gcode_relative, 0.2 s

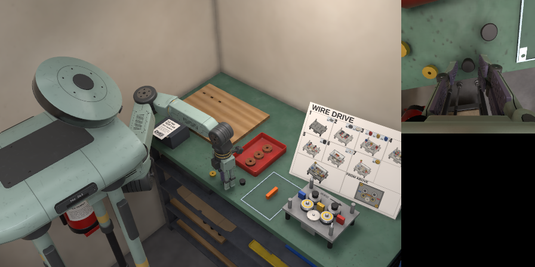R 550 -88 29, 0 0 -100, -14 -99 0, 39. Camera -168 -1031 1335, 42 62 -66, 77 -63 -10

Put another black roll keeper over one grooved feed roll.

G91 G1 X0.0 Y0.0 Z-1.8
